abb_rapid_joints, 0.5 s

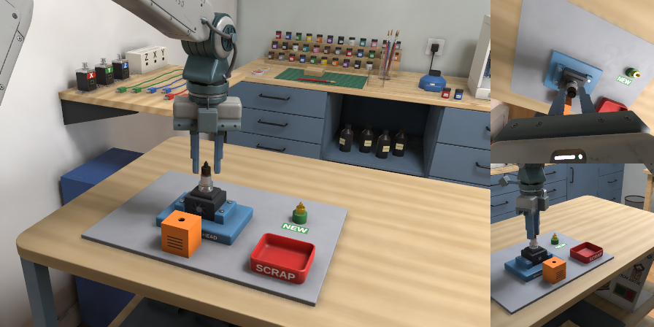R joints -28 39 -25 82 17 64 146, 629 123 925, -1 0 -100, 56 -83 -1, 26. Torso joints 449. Camera 51 -259 1239, 81 43 -41, 48 -88 4
MoveAbsJ [-27.8,38.8,-24.7,81.7,17.3,63.6,145.8], vmax, fine, tool0;
g_MoveTo 26.3;
Set_torso [449.4];

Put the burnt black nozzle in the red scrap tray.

MoveAbsJ [-29.4,39.3,-27.2,81.8,19.3,63.7,156.3], vmax, fine, tool0;
g_MoveTo 0.3;
